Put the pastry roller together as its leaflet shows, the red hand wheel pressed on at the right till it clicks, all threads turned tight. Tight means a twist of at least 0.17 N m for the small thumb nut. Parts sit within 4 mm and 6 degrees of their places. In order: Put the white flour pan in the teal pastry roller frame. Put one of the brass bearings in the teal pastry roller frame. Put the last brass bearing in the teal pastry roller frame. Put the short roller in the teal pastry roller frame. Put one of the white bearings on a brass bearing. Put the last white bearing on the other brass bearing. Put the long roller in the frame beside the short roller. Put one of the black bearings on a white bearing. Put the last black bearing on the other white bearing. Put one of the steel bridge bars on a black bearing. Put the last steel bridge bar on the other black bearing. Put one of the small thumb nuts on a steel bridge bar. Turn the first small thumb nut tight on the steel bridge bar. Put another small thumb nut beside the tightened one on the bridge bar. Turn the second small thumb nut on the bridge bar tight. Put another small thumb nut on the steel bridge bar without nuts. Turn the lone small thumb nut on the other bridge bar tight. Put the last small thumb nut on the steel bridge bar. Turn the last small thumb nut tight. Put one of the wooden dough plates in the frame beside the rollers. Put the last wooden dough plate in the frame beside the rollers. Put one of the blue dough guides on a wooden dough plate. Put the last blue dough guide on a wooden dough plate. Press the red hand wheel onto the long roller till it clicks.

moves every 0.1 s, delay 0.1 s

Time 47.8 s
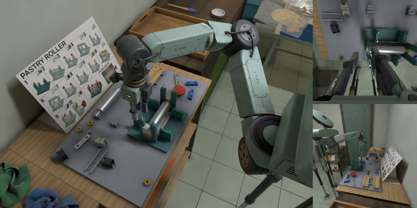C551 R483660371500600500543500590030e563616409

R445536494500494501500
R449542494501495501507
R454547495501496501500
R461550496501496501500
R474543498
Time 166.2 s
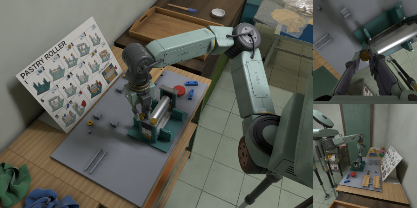C551 R488668375499600500591500541021e570621413

R501500500500558500500e499500500
R500500500499559500500e501497499
R500500499499554500510
R500500499500536500506
R500500500500512499500
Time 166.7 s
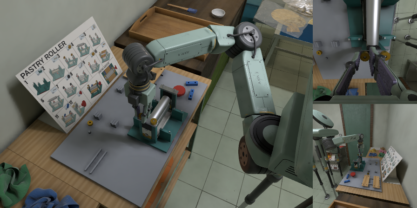C551 R489668375499600500582501443022e571618412

R500500500500481500500e496513505
R500500500500456500500
R500500500500443500500
R500500500500441500500
R500500500500441500500
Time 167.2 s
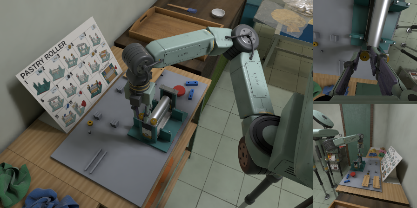C551 R489668375500600500598500478027e569624414

R500500500501441500500e494510503
R500500500501440500500e498502501
R500500500500442500500e500500500
R500500500500442500500e501498499
R500500500500440500500e500501500
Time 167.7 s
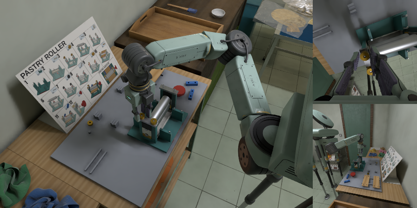C551 R489668375500600500567500575027e566629416

R500500500500441500500e501498500
R500500500500440500500e498503501
R500500500500442500500e500500500
R500501500500441500500e500501500
R500500500501442500500e501499500
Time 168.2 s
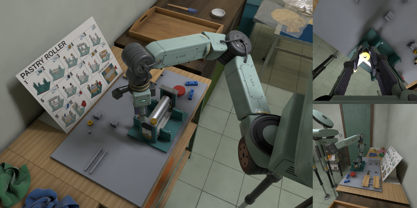C551 R489668375500600500465500594027e566629416

R500500500500442500500e501498500
R500500500500442500500e500500500
R500500500500442500500e501497499
R500500500500442500500e499503501
R500499500500441500500e500500500
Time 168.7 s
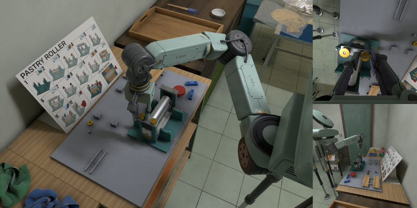C551 R489669375500600500401500517027e566629415

R500500500500441500500e499503501
R500500500500442500500e501499500
R500500500500440500500e501499500
R500500500500441500500e501499500
R500500500500441500500e499501500
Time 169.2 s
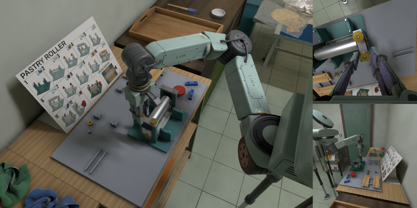C551 R489668375500600500438500422027e566629415

R500500500500445500473e500500500
R500500500500465501500
R500500500500486500500
hold
R500500500500500500500
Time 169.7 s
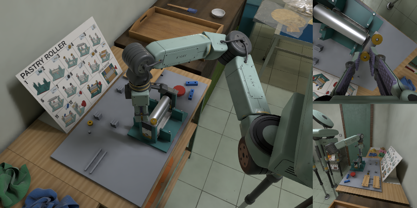C551 R489668375500600500507500400021e566630416

hold
hold
hold
R500500499500525500500
R500500499500549500500e509477493
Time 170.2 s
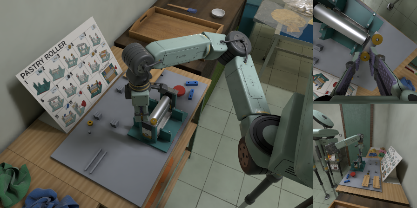C551 R489668375500600500507500400021e566630416

R500500500500560500500
R499500500500562500500e506484494
R499500500500562500500e503491496
R499500500500563500500e500498499
R500500500500561500500e499503502
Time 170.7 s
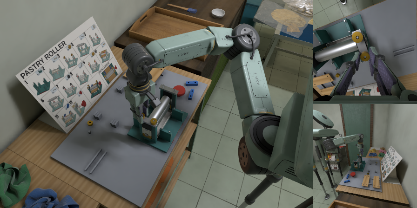C551 R489668375500600500420500441021e570621413

R500500501500562500500e500499500
R500500501500561500500e500500500
R500500501500562500500e499503501
R500500501500561500500e501498499
R500500501500561500500e501499500
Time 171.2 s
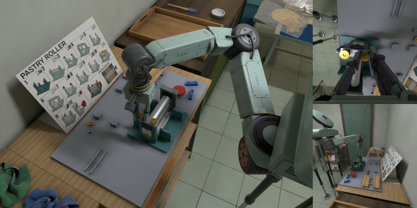C551 R488668375500600500411500546021e569622413

R500500501500562500500e500502501
R500500501500562500500e501500500
R501500501500561500500e501500500
R501500501500561500500e501500500
R501500501499561500500e501500500
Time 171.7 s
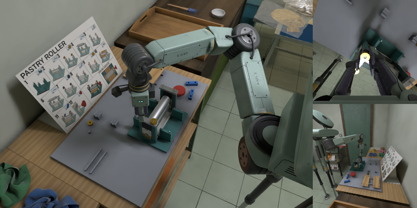C551 R488668375500600500501500600021e569621413

R501500500499561500500e502501501
R501500500499561500500e501499500
R501500500500562500500e500502501
R501500500500561500500e500501500
R501500500499557500500e501500500
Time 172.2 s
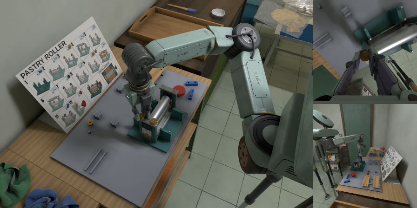C551 R488669375499600500590500543021e570621413

R501500500499537500500
R501500500500514500500
hold
hold
R501500499500509500500
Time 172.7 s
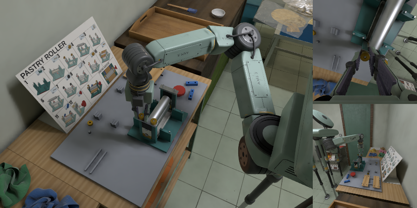C551 R488669375499600500599501490021e570620412

R501500499500518500500e499503501
R501500500499519500500e496511504
R500500500499515499500
R500500500500509500500
R501500500500503500500
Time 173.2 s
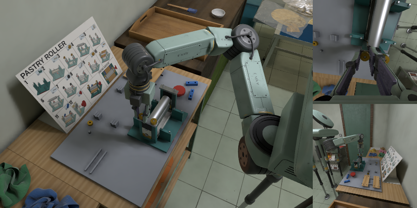C551 R488669375500600500594500467021e569622413

hold
hold
R501500500500500500510
R501500500500500500507
R500500500
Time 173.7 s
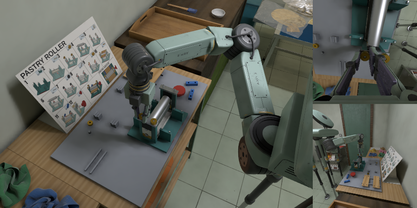C551 R489669375499600500593500464023e570621413

hold
hold
hold
R500483500
R498470500500497500500
R490475503500486500500
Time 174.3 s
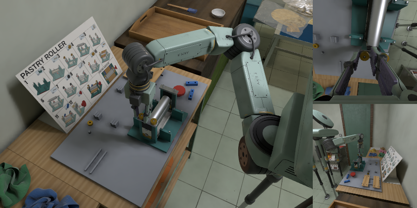C551 R488666375499600500593500464028e570620412

R481490506500474500500e477510501
R475502507500466499500e471518503
R474507507501463500500e471519502
R474510507501462500500
R474511508501462500500
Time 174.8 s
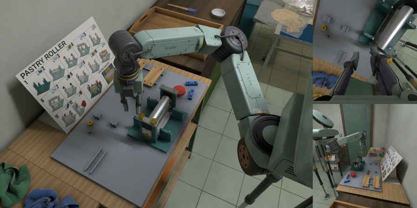C551 R479661378500600499600500509028e559624412

R474512508500463500500e481504496
R474512507500463501500e483502495
R474512507500462501500
R474514508501463501500
R474514508501464501500e483502494
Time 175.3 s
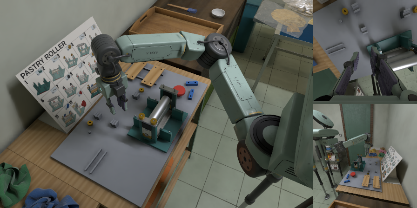C551 R466667382501600499571500570028e547630411

R474514507500463501506e484500493
R474514507500463501500
R473517508500462501500
R474517508501463501500
R474518508501463501500
